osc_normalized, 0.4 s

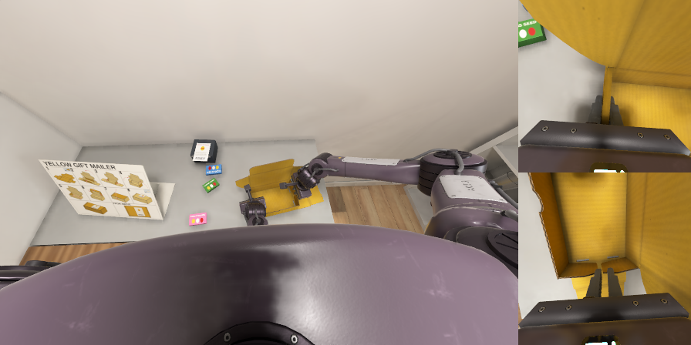R 409 -203 68, 15 2 -99, 97 19 15, 10. L 390 15 22, 51 9 -85, 17 -98 0, 9. Base. Camera 113 -6 842, 47 -3 -88, -7 -100 0

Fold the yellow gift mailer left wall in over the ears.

[0.003, -0.001, -0.002, 0.000, 0.000, 0.000, 0.77, 0.011, -0.012, 0.037, 0.002, 0.011, 0.002, 0.86, 0.000, 0.000, 0.000]
